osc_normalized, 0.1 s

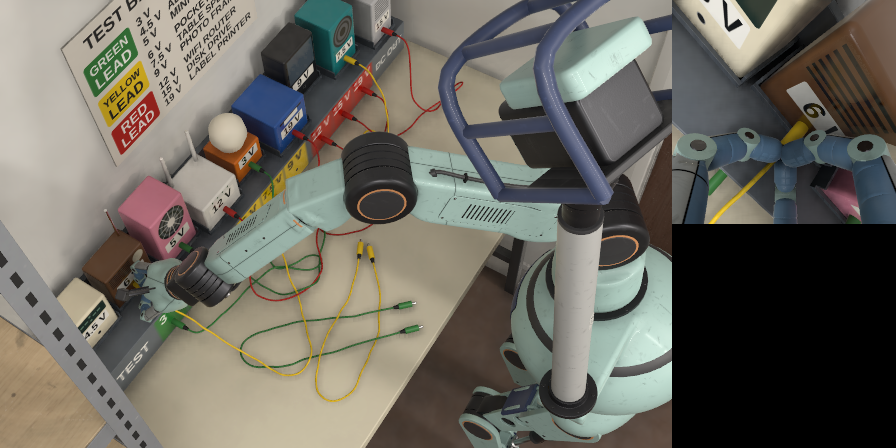R 637 406 107, 68 7 -73, 32 -92 21, 2, tips 0 -10 133, 6 3 130, -8 6 133. Base. Camera -164 806 1541, 34 -41 -84, -83 -55 -7

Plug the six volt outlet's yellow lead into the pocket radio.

[0.000, 0.000, 0.000, 0.000, 0.000, 0.000, 0.76, 0.000, -0.032, 0.011, 0.026, 0.013, 0.006, -0.031, 0.013, 0.012, 0.000, 0.000, 0.000]
